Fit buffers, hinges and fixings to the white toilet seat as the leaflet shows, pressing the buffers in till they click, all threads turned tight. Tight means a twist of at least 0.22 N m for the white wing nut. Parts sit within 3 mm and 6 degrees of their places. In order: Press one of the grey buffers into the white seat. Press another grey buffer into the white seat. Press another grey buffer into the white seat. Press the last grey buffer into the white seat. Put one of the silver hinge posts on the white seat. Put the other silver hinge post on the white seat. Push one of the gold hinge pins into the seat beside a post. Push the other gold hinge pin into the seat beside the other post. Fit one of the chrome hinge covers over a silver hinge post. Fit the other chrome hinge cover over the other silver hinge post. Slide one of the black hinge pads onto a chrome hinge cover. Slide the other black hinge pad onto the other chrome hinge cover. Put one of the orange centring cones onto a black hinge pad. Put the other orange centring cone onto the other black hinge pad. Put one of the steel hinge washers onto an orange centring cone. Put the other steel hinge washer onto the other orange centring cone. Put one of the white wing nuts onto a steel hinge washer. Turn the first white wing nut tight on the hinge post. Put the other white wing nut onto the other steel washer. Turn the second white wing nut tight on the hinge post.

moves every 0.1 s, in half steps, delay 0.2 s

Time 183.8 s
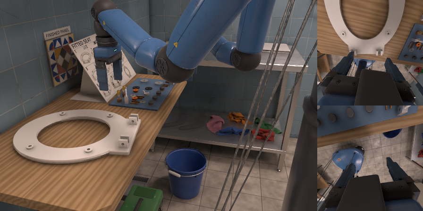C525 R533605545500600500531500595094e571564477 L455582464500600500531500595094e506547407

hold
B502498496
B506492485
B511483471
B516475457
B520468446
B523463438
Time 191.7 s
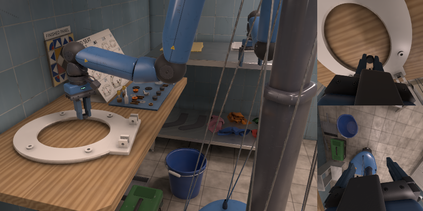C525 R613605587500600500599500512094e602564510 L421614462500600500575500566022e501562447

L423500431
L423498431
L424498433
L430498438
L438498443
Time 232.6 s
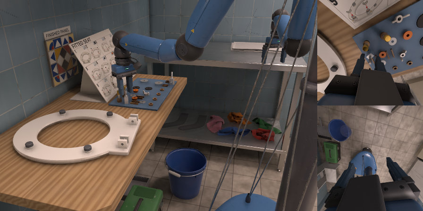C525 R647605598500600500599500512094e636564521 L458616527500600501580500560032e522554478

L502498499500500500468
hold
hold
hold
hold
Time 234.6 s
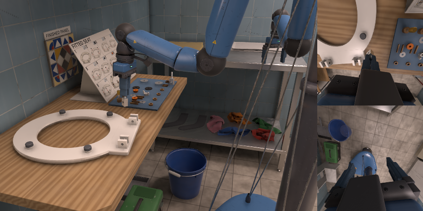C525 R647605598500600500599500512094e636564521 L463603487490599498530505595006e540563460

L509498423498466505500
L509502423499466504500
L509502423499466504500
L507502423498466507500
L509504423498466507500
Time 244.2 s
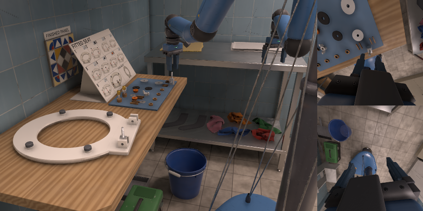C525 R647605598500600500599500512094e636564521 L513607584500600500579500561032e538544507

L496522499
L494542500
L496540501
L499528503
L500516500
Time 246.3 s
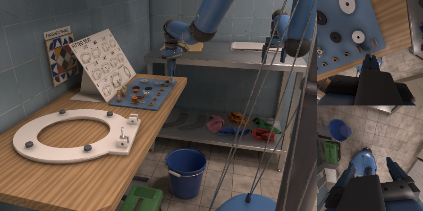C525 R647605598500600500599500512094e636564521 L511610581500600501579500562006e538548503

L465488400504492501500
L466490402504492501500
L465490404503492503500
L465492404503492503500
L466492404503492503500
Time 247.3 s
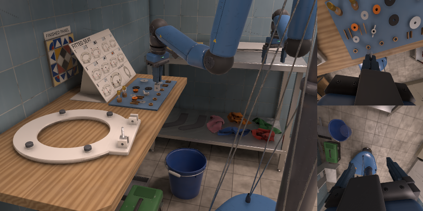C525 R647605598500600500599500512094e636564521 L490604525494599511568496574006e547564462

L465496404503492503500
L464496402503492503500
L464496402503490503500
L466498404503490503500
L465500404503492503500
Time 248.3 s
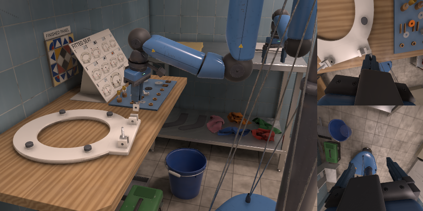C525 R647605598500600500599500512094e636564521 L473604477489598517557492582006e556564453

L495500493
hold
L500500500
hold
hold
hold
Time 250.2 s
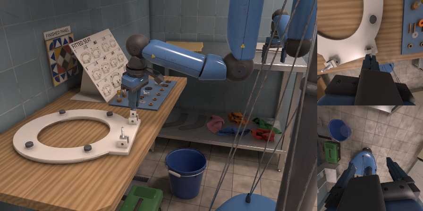C525 R647605598500600500599500512094e636564521 L472607474488598516557494582006e557564453

hold
hold
L501504504488500502500
L501508508478500503500
L501512508480500503500
L500514506488500502500
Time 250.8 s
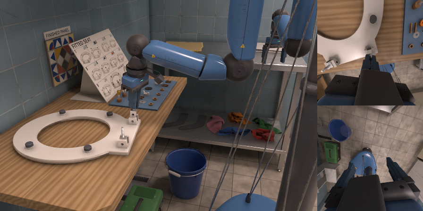C525 R647605598500600500599500512094e636564521 L472608474487599510557499582006e557564453

L501514502496500499500
L500510500
L498508501
L500506500
L502502499
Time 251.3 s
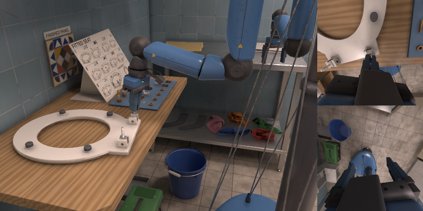C525 R647605598500600500599500512094e636564521 L472612475486599502556506582006e556564453

L504500499
L502502499499500496500
L498504501499500490500
L492506501498500482500
L490508501497500480500
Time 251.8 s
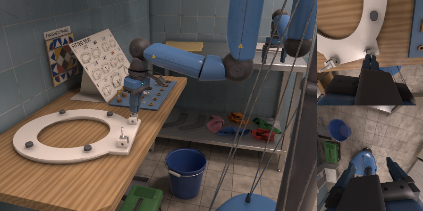C525 R647605598500600500599500512094e636564521 L472613475488599502557505582006e554564453

L494504502498500488500
L498502501
hold
hold
L500502500500500500518
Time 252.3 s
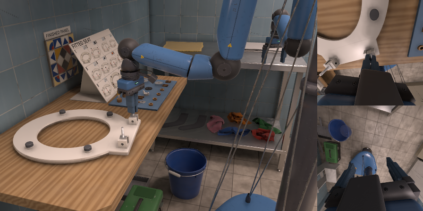C525 R647605598500600500599500512094e636564521 L471614475500600500557500582006e548564455

hold
hold
hold
hold
hold
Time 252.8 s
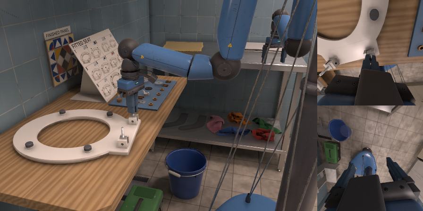C525 R647605598500600500599500512094e636564521 L471614475500600500557500582012e548564455

L500486500
L500466500
L496458512501496504510
L486466532505488513500
L479480550505482520500
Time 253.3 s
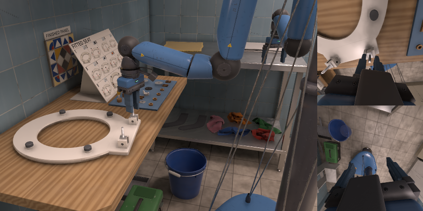C525 R647605598500600500599500512094e636564521 L470609476499600500557500582031e547564456

L476492559506478523500
L473496562507478525500
L473498562507478525500
L473500562507478525500
L473500562507478525500
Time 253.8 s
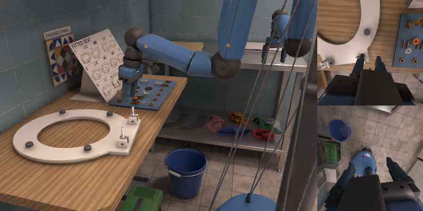C525 R647605598500600500599500512094e636564521 L464605493476597503537506593034e548564457

L474500560507478525500
L474502560507478527500
L474502560507478527500
L474502560507478525500
L475504562507478525500
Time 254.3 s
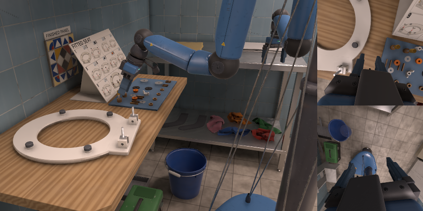C525 R647605598500600500599500512094e636564521 L457606508455589501517507598034e547564460

L474506560507478525500
L475504557506478523500
L478504552505480521500
L485504541504486518500
L492502526504492511500
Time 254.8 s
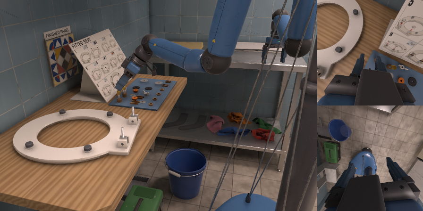C525 R647605598500600500599500512094e636564521 L450607525435576494494503600034e541562470

L496500512503494508500
L496498506
hold
hold
hold
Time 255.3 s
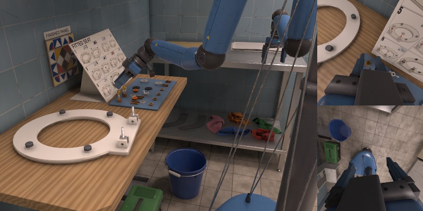C525 R647605598500600500599500512094e636564521 L448607530430570491487500599034e539561474

hold
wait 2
L501518497
L501536497
L499536498
L500526500
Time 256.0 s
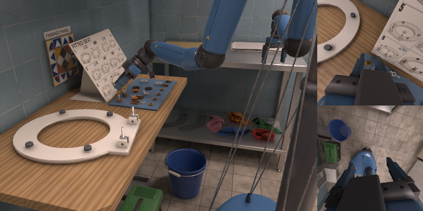C525 R647605598500600500599500512094e636564521 L448613530430571491487500599034e539561473

L500514500
hold
hold
L502498499500500500466
hold
hold
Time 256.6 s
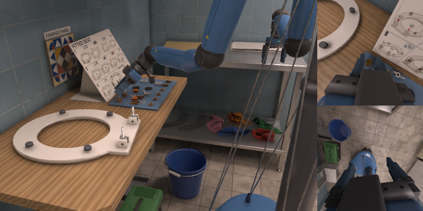C525 R647605598500600500599500512094e636564521 L448615530430571491487500599034e539560474

hold
hold
hold
L499496498
L499476498
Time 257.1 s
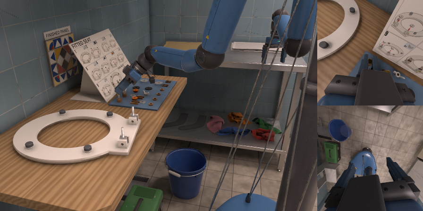C525 R647605598500600500599500512094e636564521 L448615530430571491487500599014e539561474

L502458493502498499500
L506458468511494494500
L507468442520488491500
L511478428525484487500
L513482421527484486500
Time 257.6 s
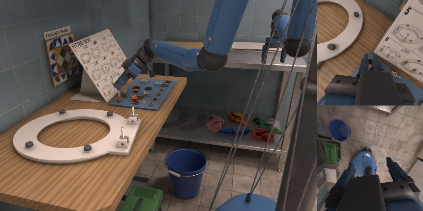C525 R647605598500600500599500512094e636564521 L449607523433574494482492598014e542562468

L512484420527484486500
L511484422527484486500
L511482422527482486500
L513482421527482486500
L513484421527484486500
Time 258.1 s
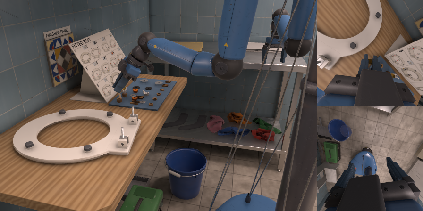C525 R647605598500600500599500512094e636564521 L452602501444583505465471589014e552564456

L511484422527484486500
L511482422527484486500
L511482422524484485500
L512484424524484483500
L512482424525484481500
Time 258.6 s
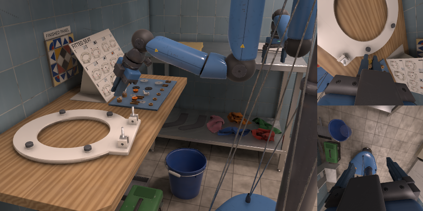C525 R647605598500600500599500512094e636564521 L455597479454587520447455572014e559564453

L511480422522484479500
L511482422522484478500
L510486425521486476500
L510490426521486476500
L510502431521486474500
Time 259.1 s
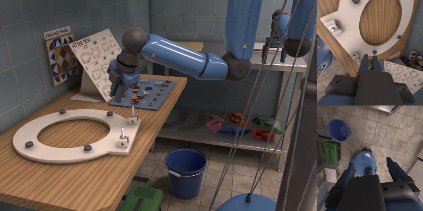C525 R647605598500600500599500512094e636564521 L459592458468588535429454552014e552564452

L507514436519488474500
L507528442518488473500
L507538447518488473500
L506546449518488473500
L506550449516488473500
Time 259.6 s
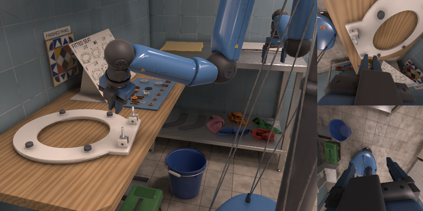C525 R647605598500600500599500512094e636564521 L461597440486586549413466534014e540563446

L506550449515490471500
L506550449517490471500
L506550449518488473500
L506550451516488473500
L505548458515490476500
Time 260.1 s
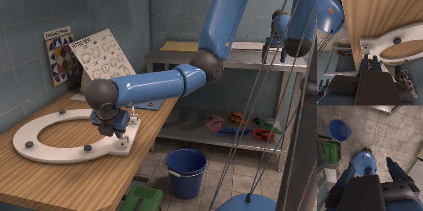C525 R647605598500600500599500512094e636564521 L462612426502577563403486520014e527558434

L503544467512492479500
L504536480506496487500
L504526492
L504516499
L500508500
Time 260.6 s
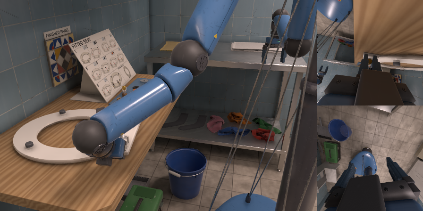C525 R647605598500600500599500512094e636564521 L463623418510570571401500514014e515549422

hold
hold
hold
hold
hold
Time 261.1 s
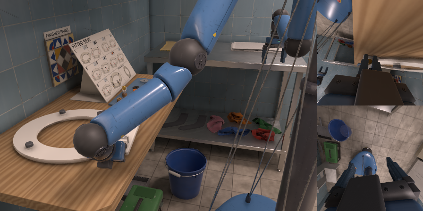C525 R647605598500600500599500512094e636564521 L463624418510571570401500514014e515548422

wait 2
L503496503
L506494506
L505496509
L503498508
L501500508
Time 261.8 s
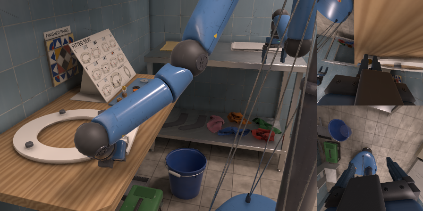C525 R647605598500600500599500512094e636564521 L464623419510571570401500514014e516550423

L501500508
L501498508
L501498510
L501500510
L501500510
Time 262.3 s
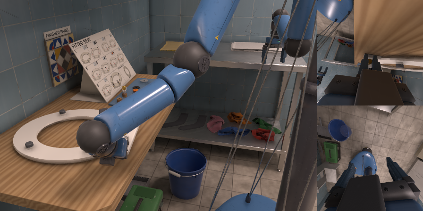C525 R647605598500600500599500512094e636564521 L464623422510571570401500514014e518551425

L501498510
L503498508
L501500504
L501500502
hold
